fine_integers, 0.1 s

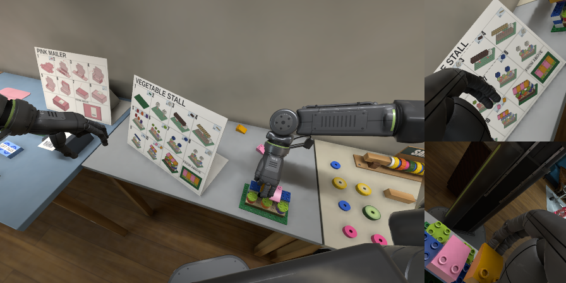R 316 -215 113, 0 0 -100, -86 51 0, 43, tips 12 8 104, 20 63 105, 6 63 105, -9 35 47, -18 35 43. L 424 238 269, 0 0 -100, -50 87 0, 54, tips 12 -6 104, 20 -73 105, 6 -73 105, -8 -34 55, -18 -33 50. Base. Head -10 50. Camera 129 -13 587, 63 -11 -77, -17 -98 0
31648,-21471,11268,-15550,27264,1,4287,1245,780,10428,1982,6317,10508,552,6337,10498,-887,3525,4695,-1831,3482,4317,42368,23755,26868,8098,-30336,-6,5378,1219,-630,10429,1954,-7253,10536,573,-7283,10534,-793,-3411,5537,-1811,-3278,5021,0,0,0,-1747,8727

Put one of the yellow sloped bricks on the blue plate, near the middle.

31644,-21434,10426,-15545,27267,5,2834,1310,2259,10300,1908,5640,10436,526,5644,10380,-856,3500,4694,-1773,3406,4382,42374,23766,26859,8097,-30331,-8,5417,1231,-603,10429,1951,-7269,10536,570,-7298,10537,-793,-3405,5514,-1800,-3278,5029,2,1,0,-1750,8727
